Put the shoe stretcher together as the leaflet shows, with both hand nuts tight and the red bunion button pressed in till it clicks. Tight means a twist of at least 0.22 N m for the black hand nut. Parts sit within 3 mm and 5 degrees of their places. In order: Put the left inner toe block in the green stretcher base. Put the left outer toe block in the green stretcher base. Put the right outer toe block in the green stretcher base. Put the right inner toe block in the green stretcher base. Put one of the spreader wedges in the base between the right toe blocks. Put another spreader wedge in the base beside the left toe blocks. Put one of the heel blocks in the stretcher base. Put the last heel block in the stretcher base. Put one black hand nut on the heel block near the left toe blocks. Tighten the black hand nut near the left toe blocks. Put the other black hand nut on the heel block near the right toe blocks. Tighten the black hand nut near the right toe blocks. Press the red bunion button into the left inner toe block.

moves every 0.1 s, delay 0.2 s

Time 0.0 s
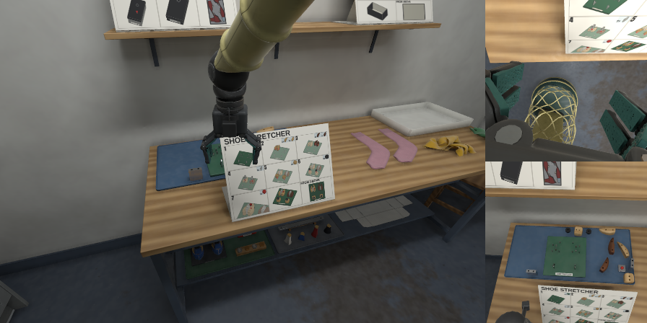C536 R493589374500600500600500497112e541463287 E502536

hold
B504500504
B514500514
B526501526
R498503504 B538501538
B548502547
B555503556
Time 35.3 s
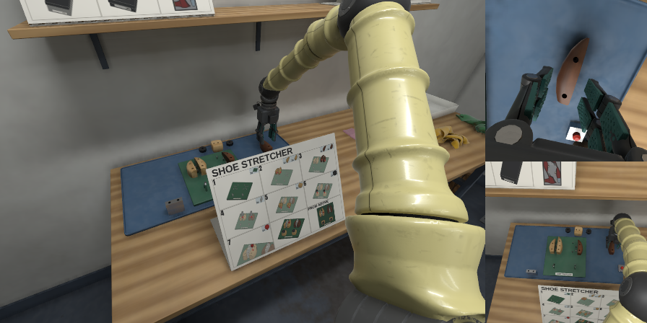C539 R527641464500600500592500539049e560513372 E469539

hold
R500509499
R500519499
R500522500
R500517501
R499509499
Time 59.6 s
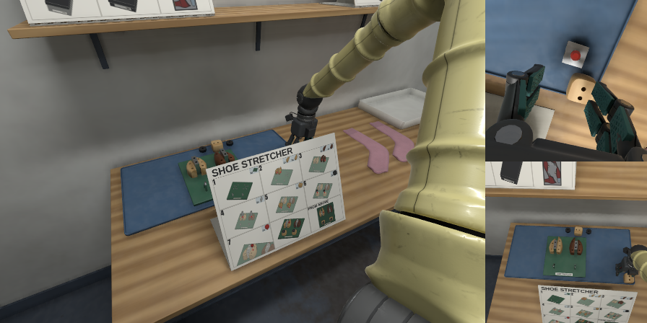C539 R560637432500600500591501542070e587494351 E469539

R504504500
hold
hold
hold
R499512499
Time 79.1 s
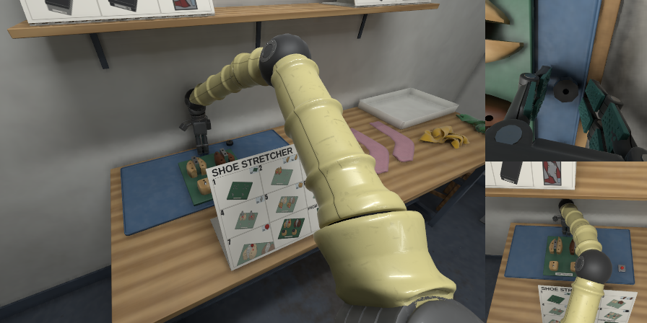C539 R453653462500600499476500597048e524537383 E469539

hold
hold
R499492499
R500478499
R502466490500494500500
R505462475499482499500
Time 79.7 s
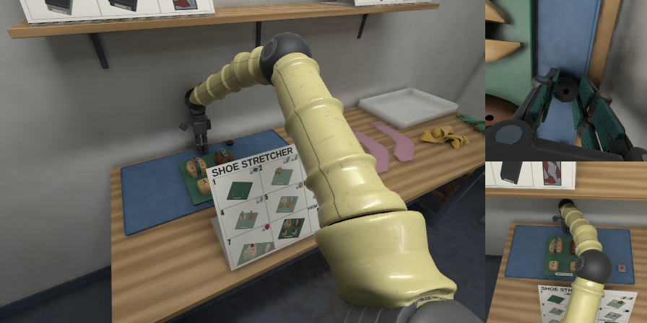C539 R453651462500600500476500597031e525536382 E469539

R507467462500472499500
R509477454499467500500e536471490
R510485449499464500500e538478492
R510489448499462499500e536482492
R510491447499461499500e533485492
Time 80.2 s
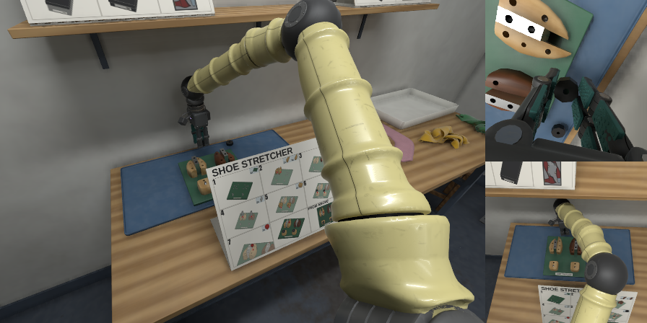C539 R456635447500600501442499581031e537520377 E469539

R510493447499462500500
R510496447498462500500
R510499448498462499500
R509502451499463499500e525499496
R508505454499466500500e522503498
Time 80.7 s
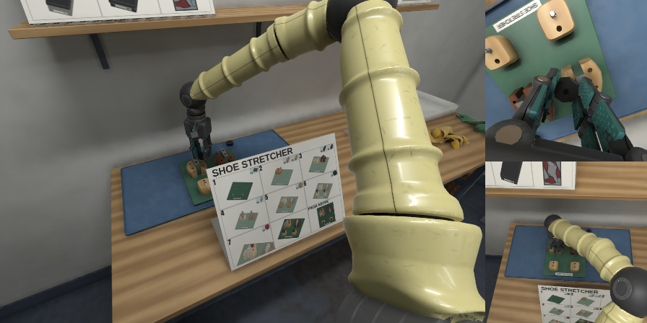C539 R462630418500600501402499522031e555511372 E469539

R507510463499474500500e515505501
R505515477499483500500
R502514488499491499500
R500507496
hold
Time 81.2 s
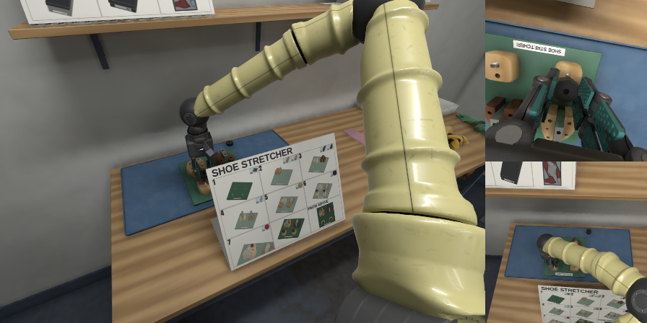C539 R466634397500600501405500468031e564512371 E469539

hold
hold
R500502499
R500504499
R499505499
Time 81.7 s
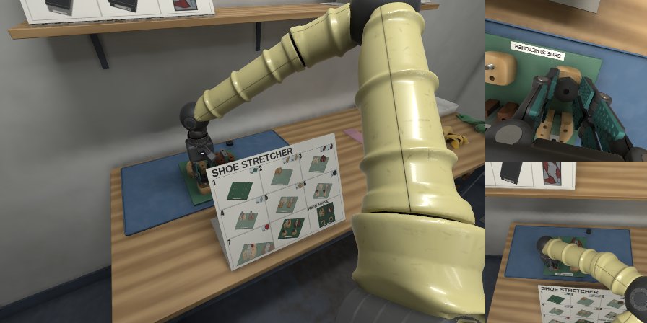C539 R466636396500600500406500465031e564513372 E469539

R499506500
R500506500
R500505500
hold
hold
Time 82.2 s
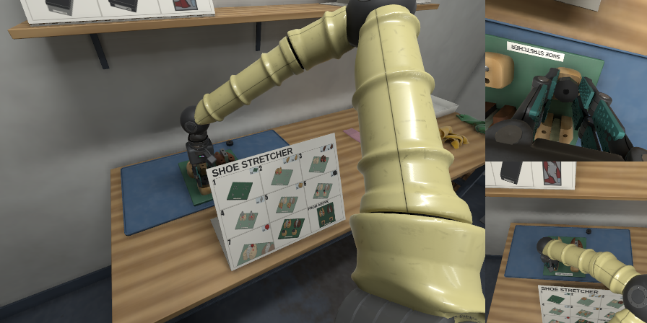C539 R466639395500600500406500465031e563514373 E469539

R500503499500523501500
R500503499500546501500e486485492
R499503499500553500500
R499503499500554499500e478480489
R500503499500555500500
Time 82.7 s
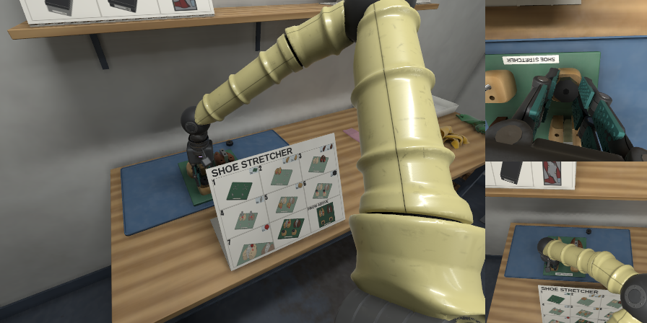C539 R466639396499600500400499498031e560510371 E469539

R500503499500556500500
R500503499500557499500e468477484
R499502499500558499500
R499502499500557499500
R499502499500557499500e463480480
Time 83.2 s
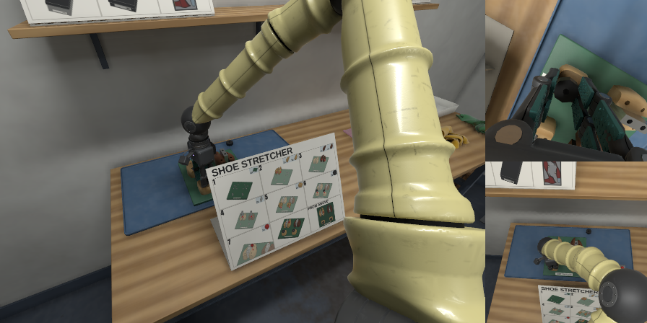C539 R466639396499600500449500586031e547498363 E469539

R499502499500557499500
R499502499500557500500
R499502498500557500500
R499502498500557499500
R499502498500557499500
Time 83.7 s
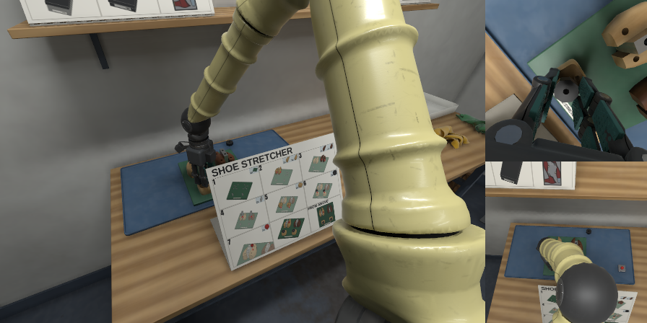C539 R466639396499600500552500585031e527487352 E469539

R499502498500557500500e464495481
R499502498500557500500
R499502498499557500500
R498502498499557500500
R498502498500557499500
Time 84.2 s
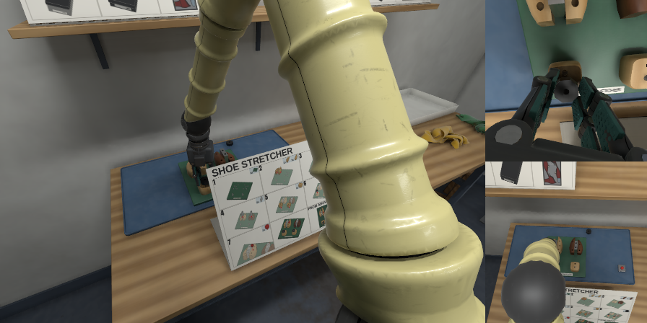C539 R466639396499600500600501494031e507482340 E469539

R498501498500557499500
R498501498500557499500
R498501498500557500500e463508479
R498501498500555500500
R498501498499537500500
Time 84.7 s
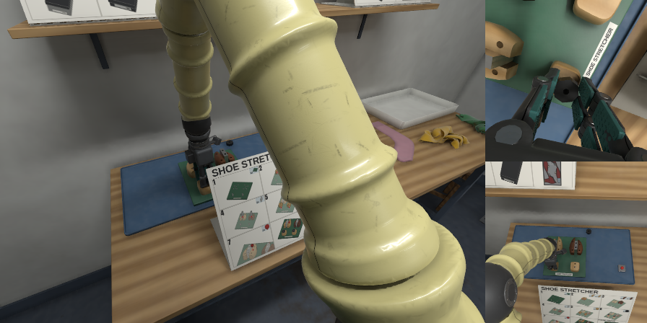C539 R466640396500600500541500409031e487484328 E469539

R498501498500515500500
hold
hold
R498501498499500500512
hold
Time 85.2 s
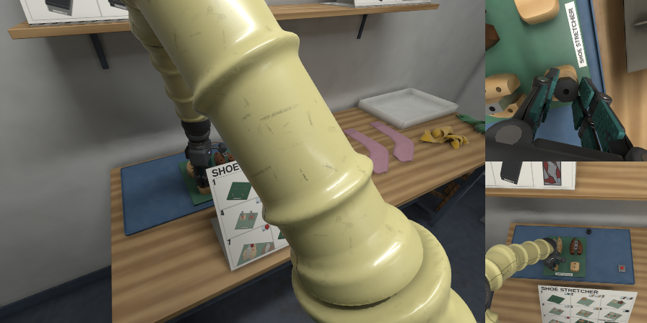C539 R466640396500600501487501401031e476486322 E469539

hold
hold
R501500500500491500500
R501500501500470500500
R502500501500452500500
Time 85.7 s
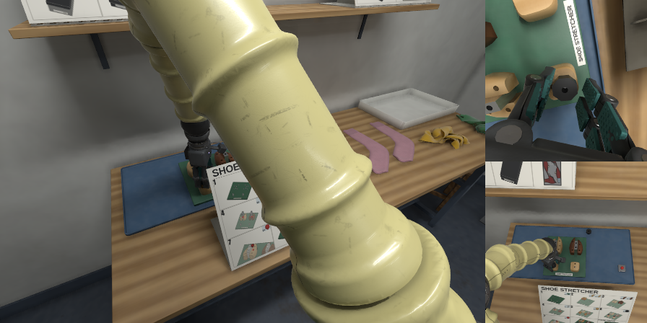C539 R466640395500600500487500401043e476487323 E469539

R502500501500446500500
R500500500500445500500
R499500499500445500500e538496522
R500500500500445500500
R501500500500446501500
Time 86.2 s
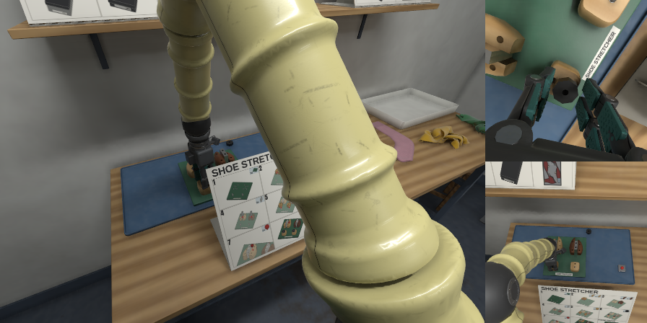C539 R466640396500600500566500425043e491483332 E469539

R500500500500446500500
R499500499500446500500
R499500499499445500500
R500500500500445500500
R501500501500446500500e537510522
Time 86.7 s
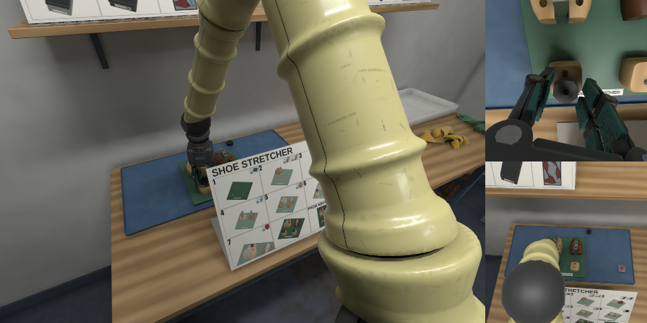C539 R466640395500600500598500520043e511483343 E469539

R500500500500446500500
R500501500500446500500
R500501499500446500500
R500500499500446500500e537520522
R500500500499445500500
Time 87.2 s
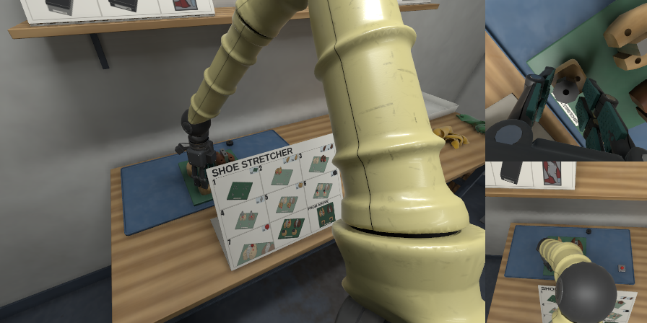C539 R466640396500600500530500595043e531489355 E469539

R500501500499445500500
R499500500500445500500
R499500499500446500500e527523515
R499500499500445500500
R500501500500445500500
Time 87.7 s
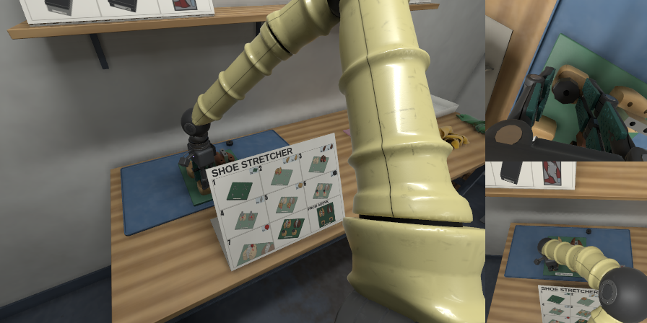C539 R466641395500600500432500573043e549501365 E469539

R500500500500445500500e522523512
R500500499499446500500
R500500499499447500500
R500501500500454500500e513517508
R499500500500475500500
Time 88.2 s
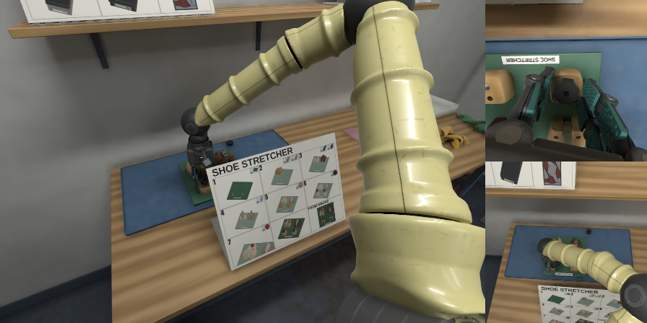C539 R466640395500600500403500477043e562513373 E469539

R499500499500493500500
R499499499
hold
R500500500500500500460
R500500500500500500460
